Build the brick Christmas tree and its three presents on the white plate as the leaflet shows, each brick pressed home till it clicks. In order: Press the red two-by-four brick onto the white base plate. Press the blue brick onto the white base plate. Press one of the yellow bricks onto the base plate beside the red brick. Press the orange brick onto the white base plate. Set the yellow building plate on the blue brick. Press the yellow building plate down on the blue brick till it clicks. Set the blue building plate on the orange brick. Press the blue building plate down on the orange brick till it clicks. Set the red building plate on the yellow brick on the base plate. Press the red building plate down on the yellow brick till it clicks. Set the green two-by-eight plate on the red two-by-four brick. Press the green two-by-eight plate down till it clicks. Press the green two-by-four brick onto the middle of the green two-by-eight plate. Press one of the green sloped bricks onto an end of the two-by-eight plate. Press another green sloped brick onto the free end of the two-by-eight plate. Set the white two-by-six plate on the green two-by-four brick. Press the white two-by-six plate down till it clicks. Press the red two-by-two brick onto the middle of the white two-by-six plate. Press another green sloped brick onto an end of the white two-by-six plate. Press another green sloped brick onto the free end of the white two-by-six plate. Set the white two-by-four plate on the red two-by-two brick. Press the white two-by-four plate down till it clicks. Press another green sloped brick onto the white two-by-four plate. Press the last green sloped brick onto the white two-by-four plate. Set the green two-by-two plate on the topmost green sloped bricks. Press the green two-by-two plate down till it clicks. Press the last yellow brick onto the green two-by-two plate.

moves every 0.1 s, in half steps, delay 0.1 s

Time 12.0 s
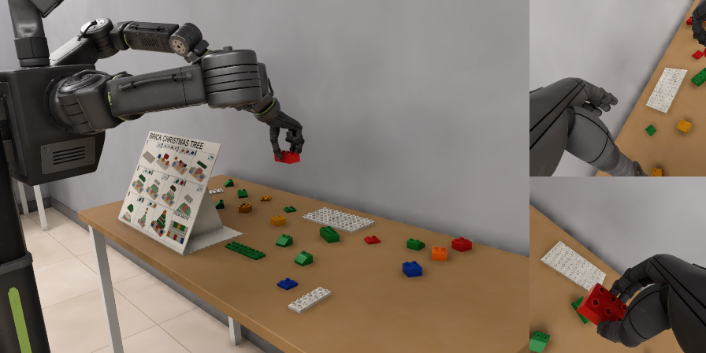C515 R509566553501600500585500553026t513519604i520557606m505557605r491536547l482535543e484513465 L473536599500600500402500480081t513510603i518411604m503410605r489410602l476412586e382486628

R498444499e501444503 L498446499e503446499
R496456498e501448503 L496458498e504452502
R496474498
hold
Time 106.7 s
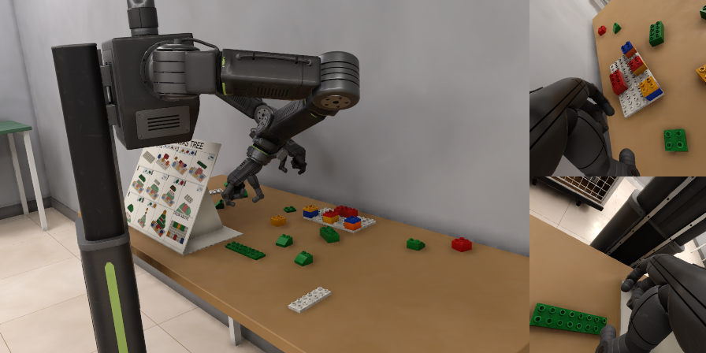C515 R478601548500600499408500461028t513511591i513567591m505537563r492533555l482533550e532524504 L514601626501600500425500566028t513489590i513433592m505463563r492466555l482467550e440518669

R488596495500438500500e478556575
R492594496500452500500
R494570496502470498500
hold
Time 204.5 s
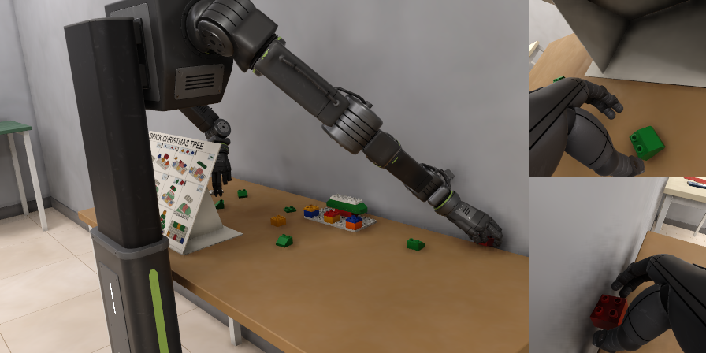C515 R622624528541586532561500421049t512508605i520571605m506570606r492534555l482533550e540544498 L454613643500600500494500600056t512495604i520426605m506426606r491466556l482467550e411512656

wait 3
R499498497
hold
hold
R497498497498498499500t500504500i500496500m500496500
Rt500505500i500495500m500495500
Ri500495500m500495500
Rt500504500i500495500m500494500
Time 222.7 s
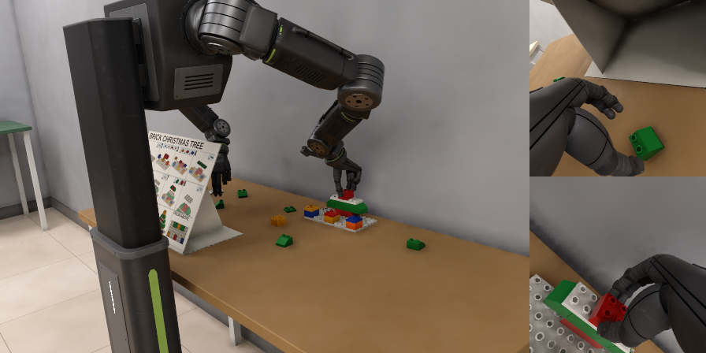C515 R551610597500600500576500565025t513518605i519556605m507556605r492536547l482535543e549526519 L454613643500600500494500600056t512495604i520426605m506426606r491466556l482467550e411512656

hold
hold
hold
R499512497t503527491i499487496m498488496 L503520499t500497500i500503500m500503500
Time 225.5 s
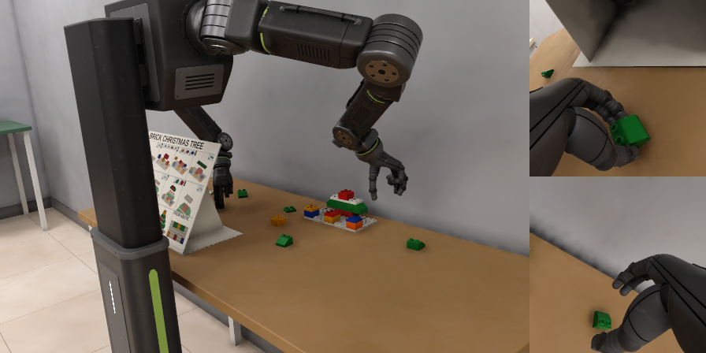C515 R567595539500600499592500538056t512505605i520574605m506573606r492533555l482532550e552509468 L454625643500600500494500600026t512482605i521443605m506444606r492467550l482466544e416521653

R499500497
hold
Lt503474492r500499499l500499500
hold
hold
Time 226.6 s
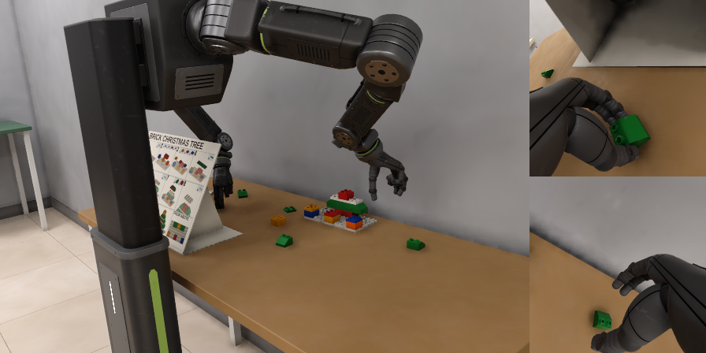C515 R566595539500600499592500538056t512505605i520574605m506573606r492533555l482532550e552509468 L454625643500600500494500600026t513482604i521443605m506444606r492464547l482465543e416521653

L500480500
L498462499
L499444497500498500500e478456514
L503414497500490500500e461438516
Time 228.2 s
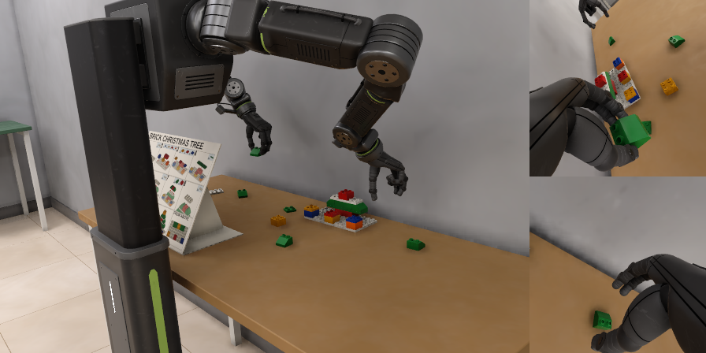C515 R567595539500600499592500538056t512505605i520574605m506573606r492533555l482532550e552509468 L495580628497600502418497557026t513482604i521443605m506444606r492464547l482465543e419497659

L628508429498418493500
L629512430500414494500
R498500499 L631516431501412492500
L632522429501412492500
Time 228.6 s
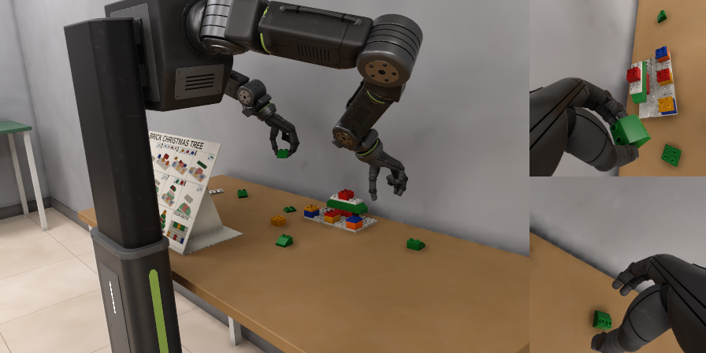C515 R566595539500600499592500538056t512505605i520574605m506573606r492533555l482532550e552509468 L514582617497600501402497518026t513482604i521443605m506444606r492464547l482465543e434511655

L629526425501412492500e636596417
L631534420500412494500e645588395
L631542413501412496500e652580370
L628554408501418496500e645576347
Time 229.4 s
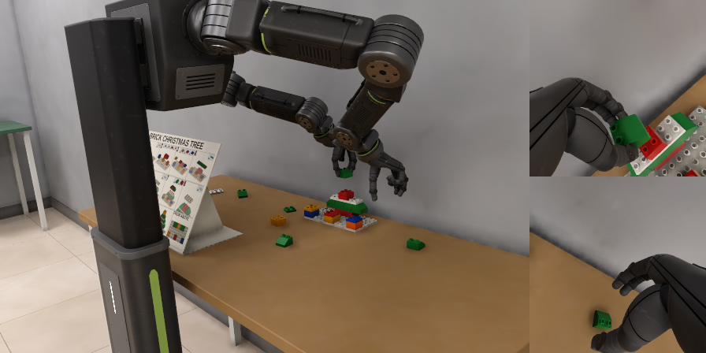C515 R567595539500600500592500538056t512505605i520574605m506573606r492533555l482532550e552509468 L553597594499600500421499439026t513482604i521443605m506444606r492464547l482465543e473533618

L512538483501492498500
Lt504474492i497513496
L499506497
hold
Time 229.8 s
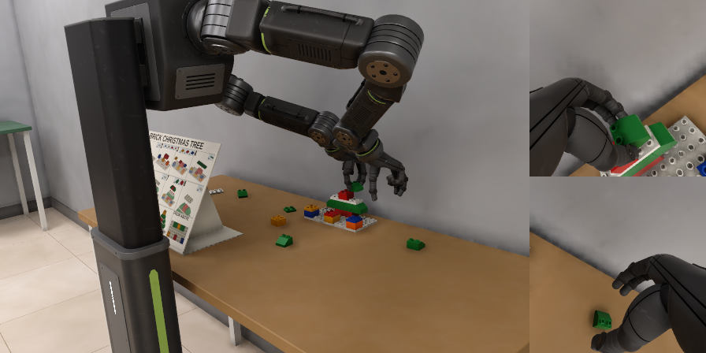C515 R566595539500600500592500538056t512505605i520574605m506573606r492533555l482532550e552509468 L556603591500600500424500435026t514482604i520443605m506444606r492464547l482465543e474536612

hold
hold
hold
Lt500473491i499513496m499512495
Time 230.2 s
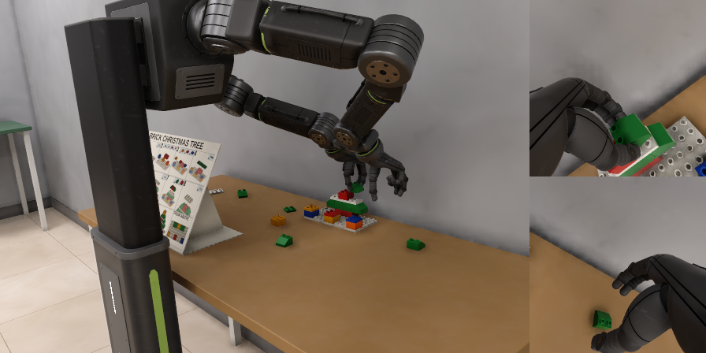C515 R567595539500600500592500538056t512505605i520574605m506573606r492533555l482532550e552509468 L556603590500600500424500435026t515482604i519443605m506445605r492464547l482465543e474536612

L494498500
hold
hold
hold
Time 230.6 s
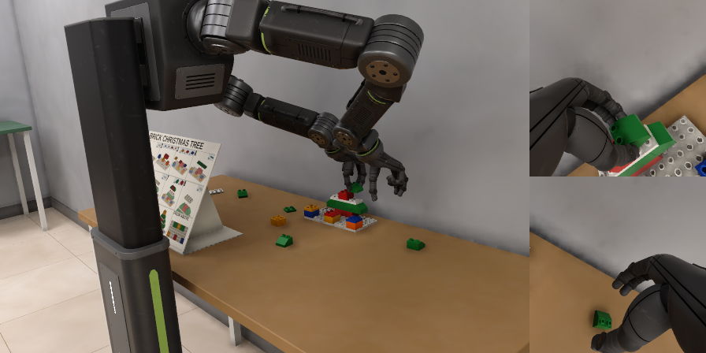C515 R567595539500600500592500538056t512505605i520574605m506573606r492533555l482532550e552509468 L555603590500600500424500435026t514482604i519443605m505444606r492464547l482465543e474536612

L497500501
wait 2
L497504503502506501500
L496512507501512503500t500474492
L493520508501512503500
L491524508
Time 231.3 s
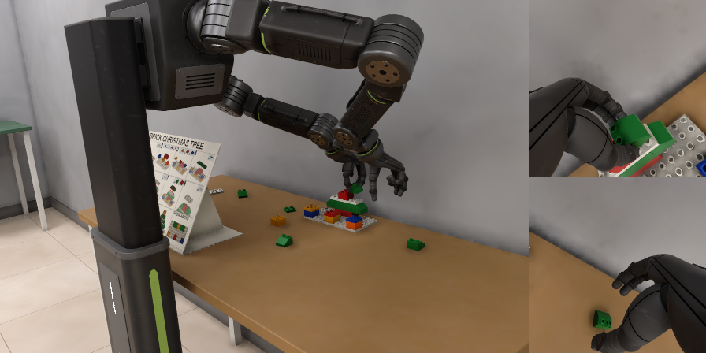C515 R567595539500600500592500538056t512505605i520574605m506573606r492533555l482532550e552509468 L555604591499600501422500438026t513482604i519443605m505444606r492464547l482465543e474537612

L494522506
L496518505
L499514504
L499510504
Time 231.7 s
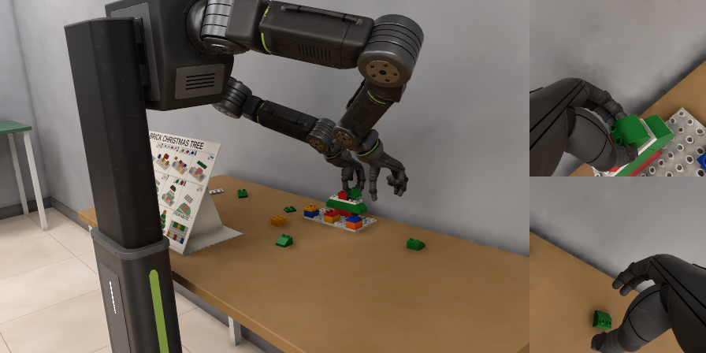C515 R567595539500600500592500538056t512505605i520574605m506573606r492533555l482532550e552509468 L555608592498600501420499440026t512482604i519443605m505444606r492464547l482465543e473538611

L501508504
L501506503
L499506502
L498506499
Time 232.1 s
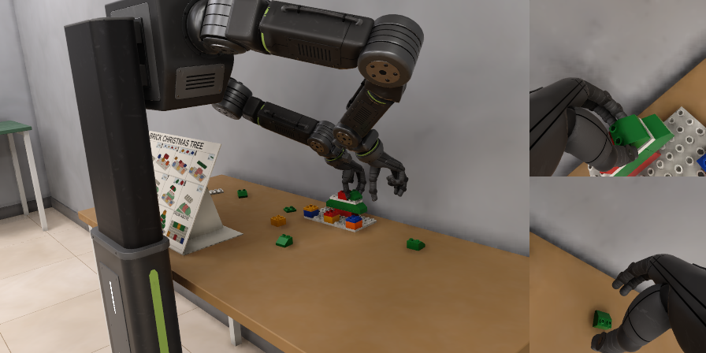C515 R567595539500600500592500538056t512505605i520574605m506573606r492533555l482532550e552509468 L555609592499600501420499440026t512482604i519443605m505444606r492464547l482465543e473538610

hold
hold
hold
L497506501t502470489i499514495m499515494
L497510501t503467487i498516495m499516493
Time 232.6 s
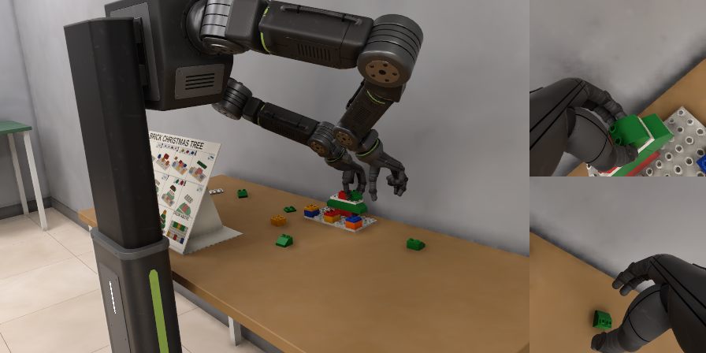C515 R566595539500600500592500538056t512505605i520574605m506573606r492533555l482532550e552509468 L555610592499600501420500439026t512482604i520444605m505444606r492464547l482465543e473538610

L497512501t503466487m499517493
L497514501
L497516501
L497516501
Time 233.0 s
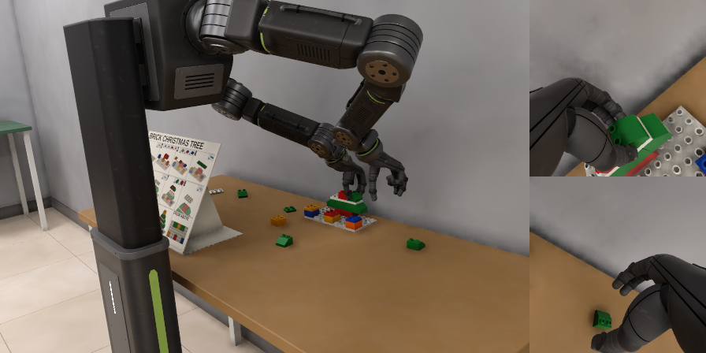C515 R566595539500600500592500538056t512505605i520574605m506573606r492533555l482532550e552509468 L556611592499600501420500440025t512482604i519444605m504445605r492464547l482465543e474538609

hold
hold
hold
hold
R512512502500512500500 L496510501t502482496i500508498m501509497
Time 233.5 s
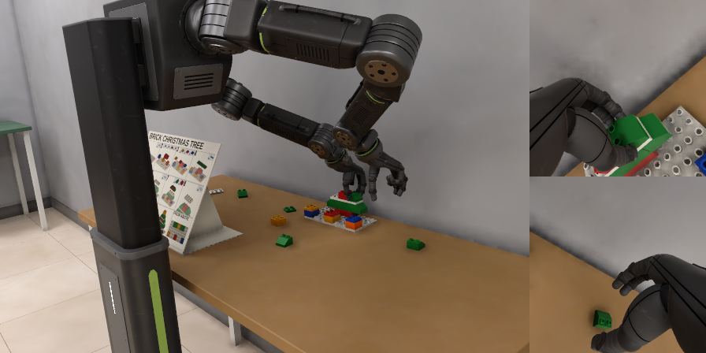C515 R566595539500600500592500538056t512505605i520574605m506573606r492533555l482532550e552509468 L556611592499600501420500440025t512482604i519444605m504445605r492464547l482465543e474539609

R523524500500528500500 L496506501t500499500i500500501m500501500
R535534497500548500500 L496500501t500501500i500499500m500499500
R538538494500564500500 L496494501t500501500i500499500m499499500
R537536491500574500500e508532551 L496482501t500501500i500498500m500498500
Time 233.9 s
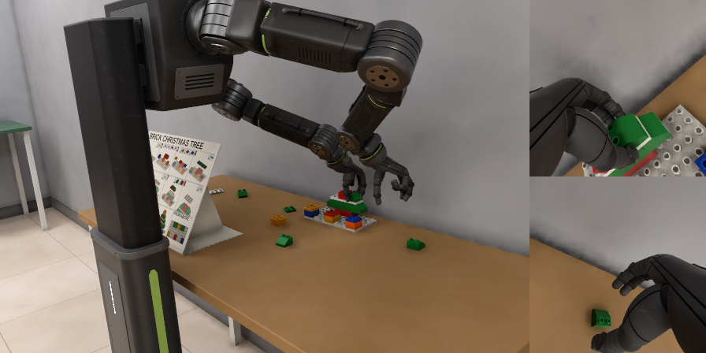C515 R571600539499600500598501519056t512505605i520574605m506573606r492533555l482532550e552513472 L556611592498600501420499440030t512485605i519442605m504443606r492464547l482465543e473539609

R532532488500576500500e507532553 L496474501t500502500i500497500m500498500
R527528488500576500500e505530553 L496464501t500506500i500492500m500491500r500500502l500502502
R525526487500574500500e503530547 L495454503t500510500i500487500m501486500r500501503l500501503
R523524487500572500500e502526549 L478442514t501509500i501488500m501487500r500502506l500502504e490478549
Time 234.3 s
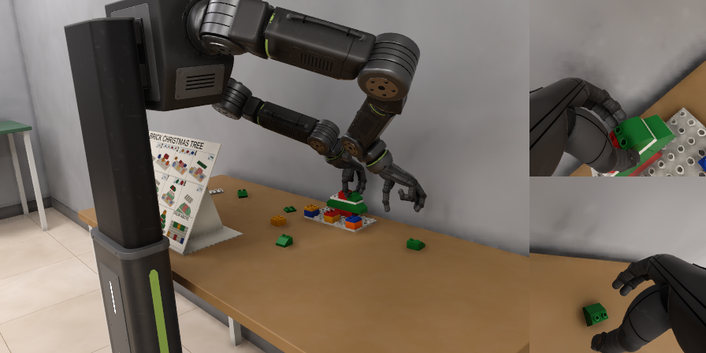C515 R576605536499600500598501478056t512505605i520574605m506573606r492533555l482532550e553517480 L555607592499600501420500440043t512490605i519434606m504434606r492464549l482466545e473538612

R523524487500570500500e505516554 L454436531e471476573
R522524486498570499500e508506562 L425438553500502500500r500500503l500500501e446476596
R520526486498570499500e509500566 L402444570r500500502l501500501e423478607
R517528487499560497500e508500562 L383452585r500500502l501500501e402476615
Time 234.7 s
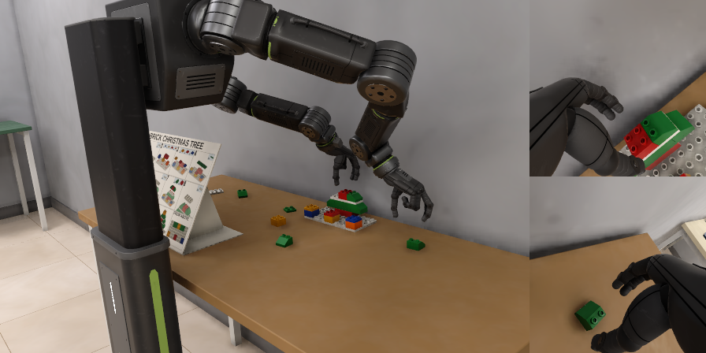C515 R580609534499600500583501444056t512505605i520574605m506573606r492533555l482532550e554519488 L547597599499600501420500440056t513496605i520427606m505427606r492466553l482467547e466534625

R515528488499548497500e505502554 L369456595499502502500t500499500e383472614
R511520491501530498500e502502537 L359460604l500500501e368466609
L355460609499500502500r500500501l500500501e356458599
R501504498500506500500 L352462612499496502500l500500502e348450588
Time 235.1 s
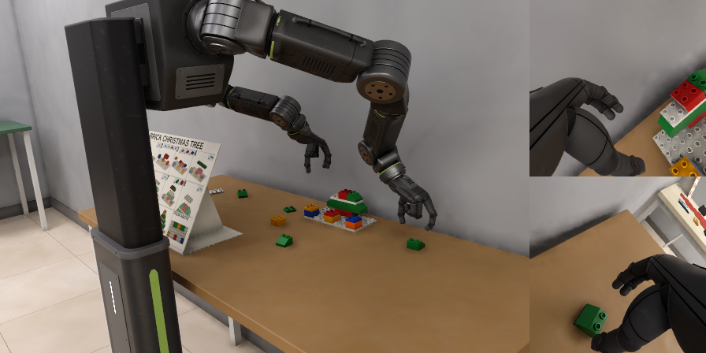C515 R582613533499600501569501428056t512505605i520574605m506573606r492533555l482532550e555519495 L527591614499600501419500441056t513495605i520427606m505427606r492466555l482467549e447530643

L351462614499492502500e345444572
L353464617499486502500e342440556
L355466617499478502500e342436541
L354470617499470502500e348436524
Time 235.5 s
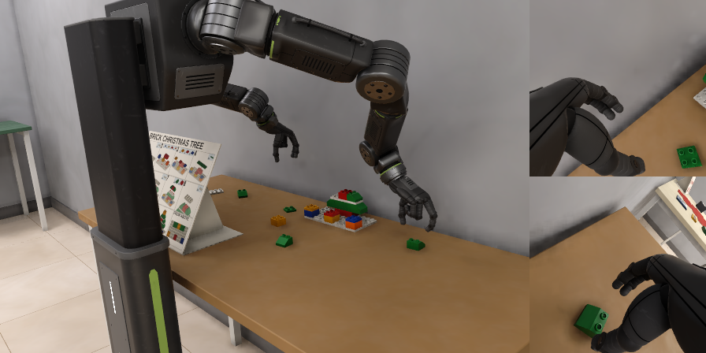C515 R582613533499600500568501427056t512505605i520574605m506573606r492533555l482532550e555519495 L504585632499600501423500436055t513495605i520427606m505427606r492466556l482467550e422521653

L354472619499462502500e354434512
L356476620500454500500e363434500
L357482623500444500500
L358490625500436500500
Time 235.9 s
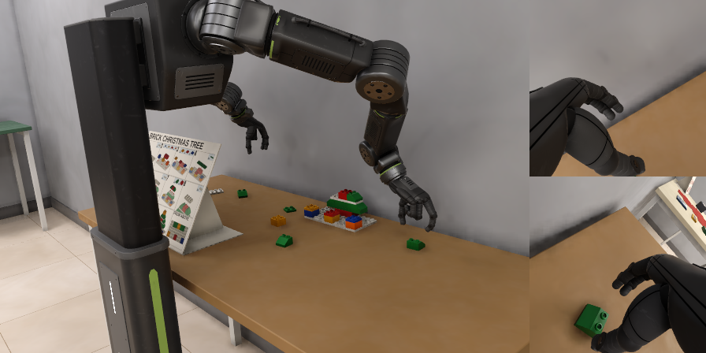C515 R582613533499600500568501427056t512505605i520574605m506573606r492533555l482532550e555519495 L482581651500600500440500420055t513495605i520427606m505427606r492466556l482467550e400511654

R499498497 L360500626500428500500
L363516624500422500500
L368534622500418500500
L379564613499418502500
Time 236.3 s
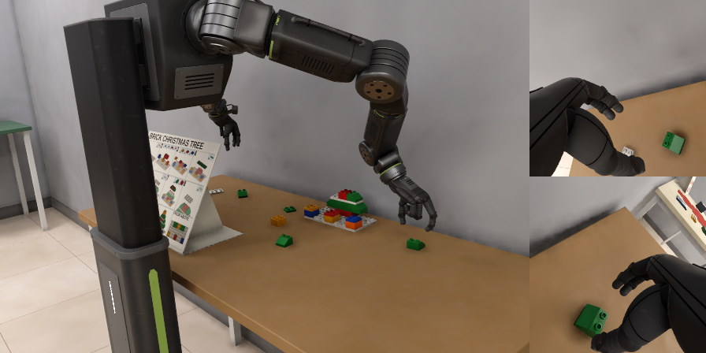C515 R582613533499600500568501427056t512505605i520574605m506573606r492533555l482532550e555519495 L461583670500600499475499403055t513495605i520427606m505427606r492466556l482467550e388504651

L392596601501418503500
L415626581502422501500e546554507
L438646559502430501500e567572508
L460644537502450501500
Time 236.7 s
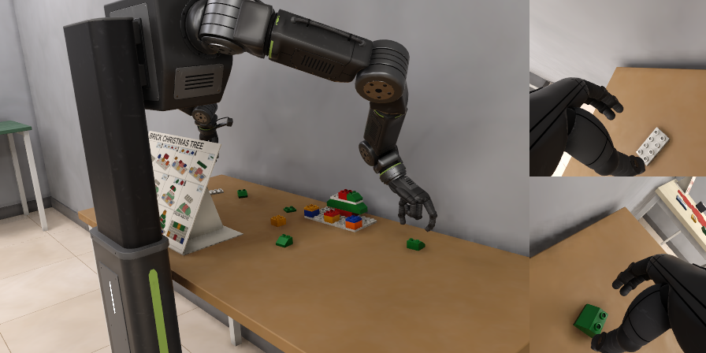C515 R582613533500600500568501427056t512505605i520574605m506573606r492533555l482532550e555519495 L447600685500600498517498401055t513495605i520427606m505427606r492466556l482467550e391510651

L477628518502470501500
L490588505
L496550499502494501500
L499520497
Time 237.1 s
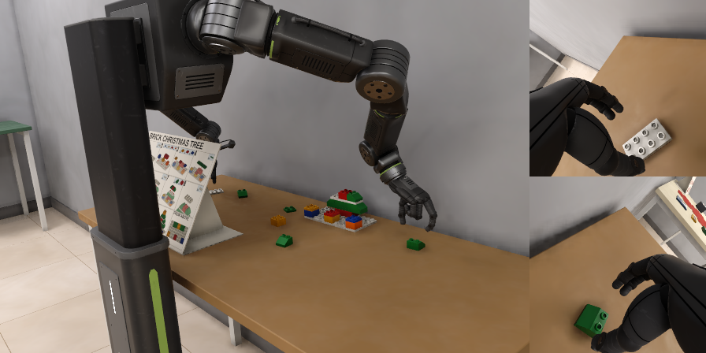C515 R582613533499600500568501427056t512505605i520574605m506573606r492533555l482532550e555519495 L444616687500600499530499405055t513495605i520427606m505427606r492466556l482467550e399519651

hold
hold
hold
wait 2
L501498496
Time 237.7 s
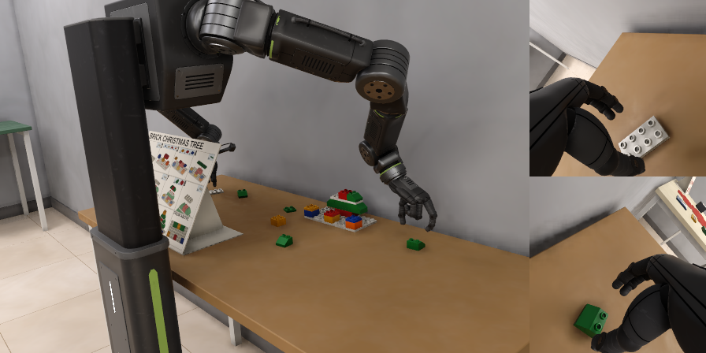C515 R582613533499600500568501427056t512505605i520574605m506573606r492533555l482532550e555519495 L444617687500600499530499405055t513495605i520427606m505427606r492466556l482467550e399520651

L503498497
hold
hold
hold
hold
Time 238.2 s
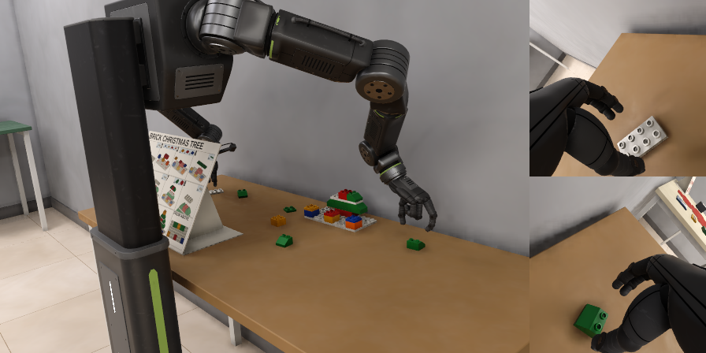C515 R582613533499600500568501427056t512505605i520574605m506573606r492533555l482532550e555519495 L445617687500600499530499405055t513495605i520427606m505427606r492466556l482467550e400520651

R497520497t501504500i500495500m499495500
R497540497
R495552496t500504500i500495500m500495500
R497552497t500504500i500495500m500494500
R497544497t500504500i500495500m500494500
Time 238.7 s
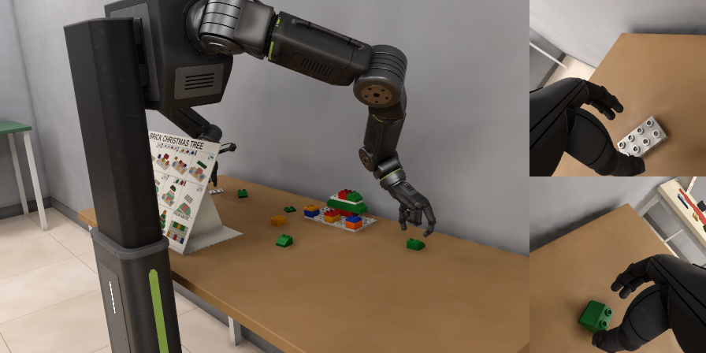C515 R582619533499600500568501427047t513509605i520568605m505568606r492533555l482532550e553524497 L445617687500600499530499405055t513495605i520427606m505427606r492466556l482467550e400520651

R499534497t500504500i500495500m500494500
Rt500504500i500495500m500494500
R499510497501500498500t500504500i500495500m500494500
Rt500504500i500495500m500494500
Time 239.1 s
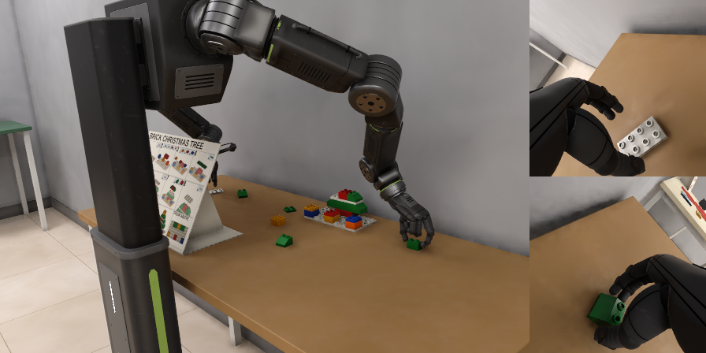C515 R582624532499600500568501427035t513513605i520562605m505561606r492533555l482532550e552526499 L445617687500600499530499405055t513495605i520427606m505427606r492466556l482467550e400520651

Rt500505500i500495500m500494500
Rt500505500i500495500
Rt500500499i500494500m500499499
Rt500506499i500497499m500495498
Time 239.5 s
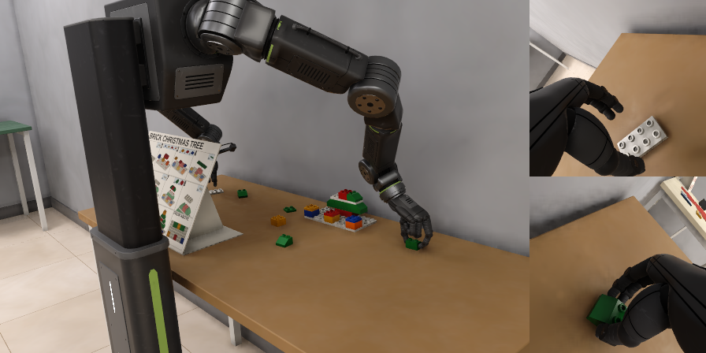C515 R582625532500600500568500427029t513516605i520557606m505557606r492533555l482532550e552527499 L445617687500600499530499405055t513495605i520427606m505427606r492466556l482467550e400520651

Rt501516497i499494498m500491497r500501498l500501498
Rt502527493i498491497m499488495r500500497l500500498
Rt503528492i498489497m499487495
Rt502528491i499488496m499486494r500500498l501500498
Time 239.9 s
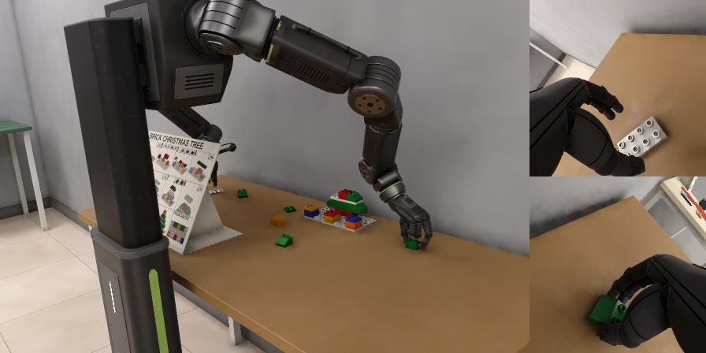C515 R582625532500600500568500427026t513517605i519556605m505555606r492534553l482533548e552527499 L445617687500600499530499405055t513495605i520427606m505427606r492466556l482467550e400520651

Ri499487496r500500498 Lt500502500i499497500m500504499
Rt502527492r500500498l501500498 Lt500507500i497492500m499517491
Rr500500498l500500498 Lt500512499i495488499m499533475
Lt500513499i495488498m500531462
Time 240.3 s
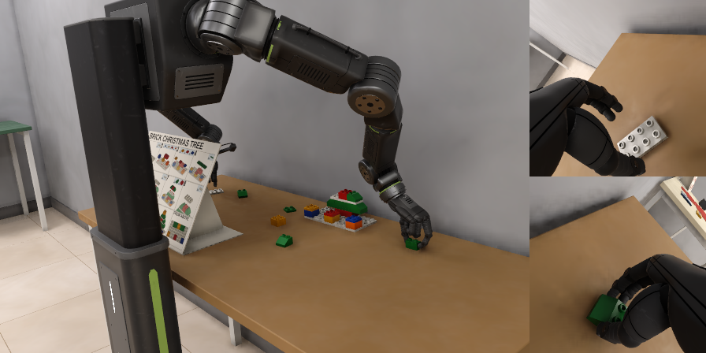C515 R582625532500600500568500427026t513517605i520556605m505555606r492533551l483533546e552527499 L445617687500600499530499405056t513499605i518421606m504438601r492466556l482467550e400520651

Rr500500498l500500498 Li496492498m501518467
Lt500505499i498496499m501505485
Li499499500m501501494
Rr500501499l500501499 Lm500500497
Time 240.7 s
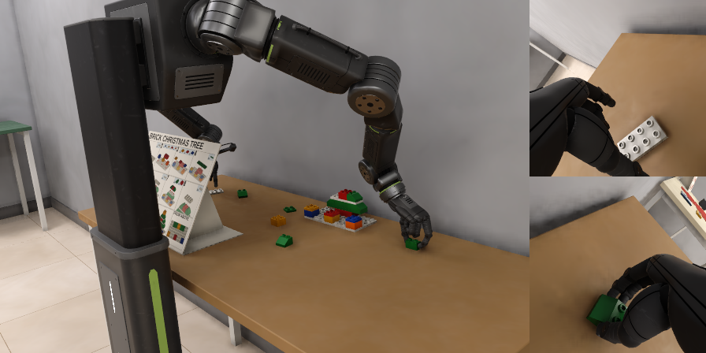C515 R582625532500600500568500427026t513517605i520556605m505555606r492533549l482533544e552527499 L445617687500600499530499405060t513510603i513411604m505463566r492466556l482467550e400520651

hold
R498498499 Lt500493501i500503501
R498490499 Lt500490498i499508501
R499480497r499501499l500501499 Lt500486493i500511496
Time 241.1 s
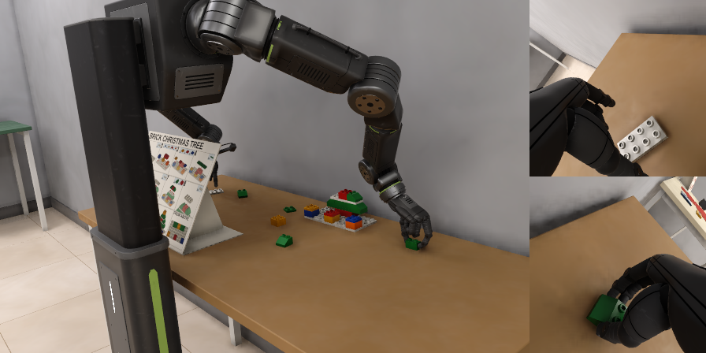C515 R582625532500600500568500427026t513517605i520556605m505555606r492534548l482534544e552527499 L445617687500600499530499405056t513507604i513413604m505463562r492466556l482467550e400520651

R501462498 Lt500487488i500512491
R498446499500498500500e517464482 Lt500489489i500511487
R499420502500490500500e524444474 Lt500496493i500508490
R494398506498480499500e529422472 Lt500497497i500503495
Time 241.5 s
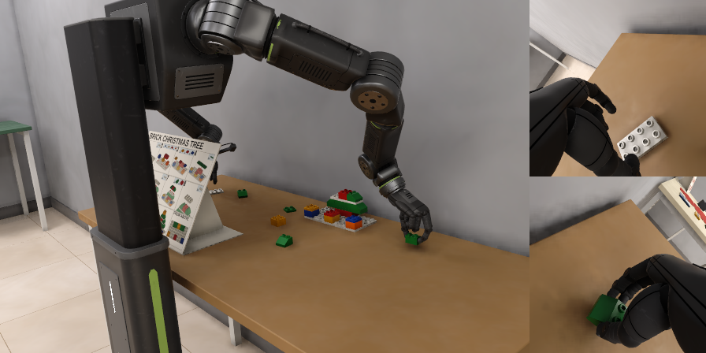C515 R582619532500600500569500427026t513517605i520556605m505555606r491535547l482535543e554522496 L445617687500600499530499405032t513491593i513430594m505463562r492466556l482467550e400520651

R483382526498464499500r500501499e528414474 Lt500499500i500501500
R471380549498450499500e524416485 Lt500492499i501507498m500500498r500500498l500500499
R456398580498436499500e518434510 Lt500497499i500502499m500501500r499500500l500501500
R444424603499428502500e514446541 Lt500493498i501507498m500500499r500500499l500500499
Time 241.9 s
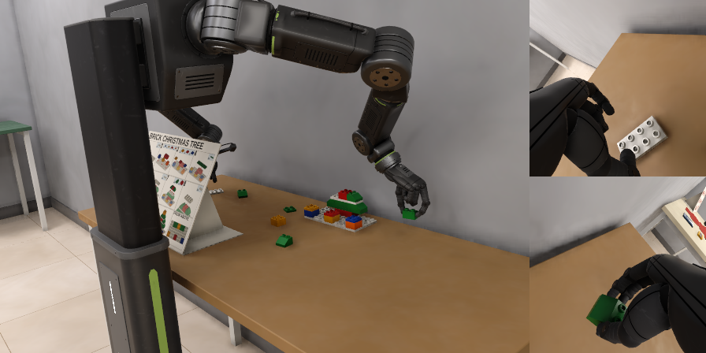C515 R579601537501600500581500442026t513517605i520556605m505555606r491536547l482535543e558509493 L445617687500600499530499405025t513486591i514435591m505463561r492466555l482467550e400520651

R436452620499424502500e510454571 Lt500503500i499497501m500500501r500500501l500500501
R435470624500422500500e505468580
R433484623498420499500e499482578
R434490621500420500500e495494572 Li500498500
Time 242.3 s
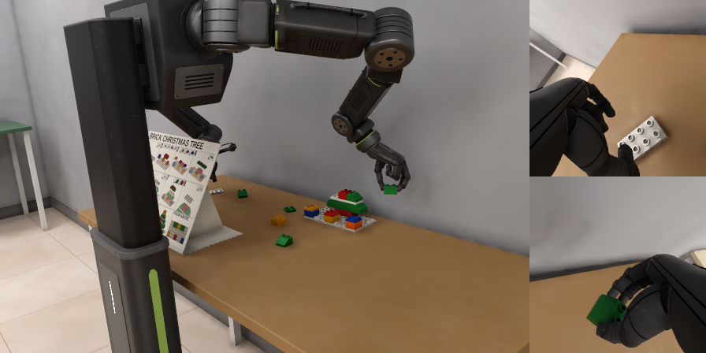C515 R570594556500600500598500479026t513517605i520556605m505555606r491536547l482535543e559503504 L445617687500600499530499405026t513487591i513434592m505463562r492466555l482467550e400520651

R433494623500420500500e491502571 Lt500501500
R432496627500420500500
R430500632500420500500
R428504636500420500500e475510585
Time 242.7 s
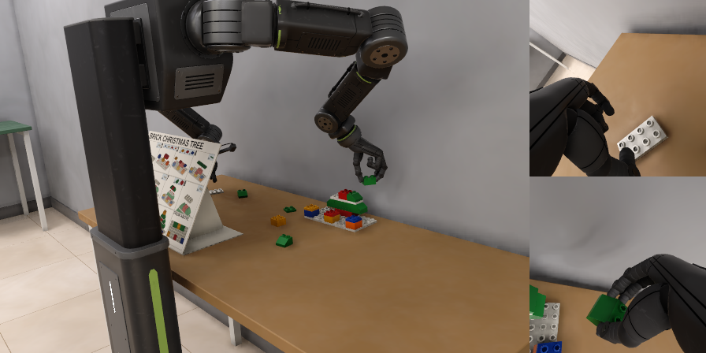C515 R560593575500600499598500521026t513517605i520556605m505555606r491536547l482535543e557504515 L445617687500600499530499405028t513488591i513433591m505463562r492466556l482467551e400520651

R427516636502424501500e470514589
R431530629502432501500e463522591
R445548600502452501500e461544571
R462556567503470499500
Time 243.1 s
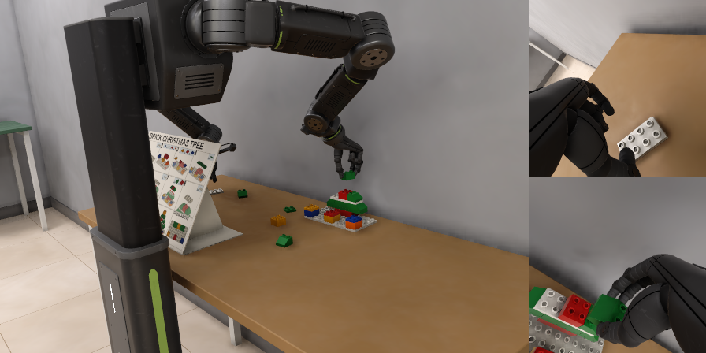C515 R550596596500600499582500557026t513517605i520556605m505555606r491536547l482535543e552507529 L445618687500600499530499405028t513488591i513432591m505463562r492466556l482467551e400520651

R480546535t501527491m500487495
hold
hold
hold
